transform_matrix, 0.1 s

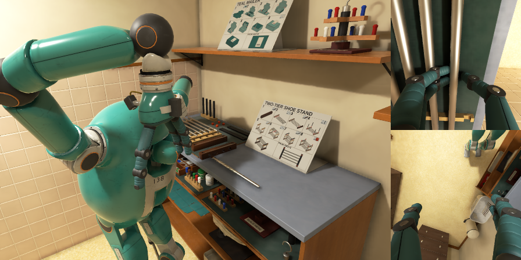R 400 -309 1253, 0 0 -100, -1 100 0, 126, tips 0 -75 146, 12 74 147, -12 74 147. L -304 677 866, 1 1 -100, -47 -88 -1, 20, tips 0 18 146, 12 -18 146, -12 -18 146. Base. Camera 679 -652 1485, -48 80 -36, 87 50 -4
right matrix: -1.000 -0.010 0.004 0.400 -0.010 1.000 -0.002 -0.309 -0.004 -0.002 -1.000 1.253; gripper: 0.126; thumb: 0.000 -0.075 0.146; index: 0.012 0.074 0.147; middle: -0.012 0.074 0.147
left matrix: 0.883 -0.469 0.008 -0.304 -0.469 -0.883 0.006 0.677 0.004 -0.009 -1.000 0.866; gripper: 0.020; thumb: 0.000 0.018 0.146; index: 0.012 -0.018 0.146; middle: -0.012 -0.018 0.146
base: 0.000 0.000 0.000

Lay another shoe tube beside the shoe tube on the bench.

right matrix: -1.000 -0.010 0.004 0.400 -0.010 1.000 -0.003 -0.308 -0.004 -0.003 -1.000 1.253
left matrix: 0.882 -0.471 0.008 -0.300 -0.471 -0.882 -0.001 0.680 0.007 -0.002 -1.000 0.869; gripper: 0.018; thumb: 0.000 0.014 0.146; index: 0.012 -0.020 0.147; middle: -0.012 -0.021 0.147
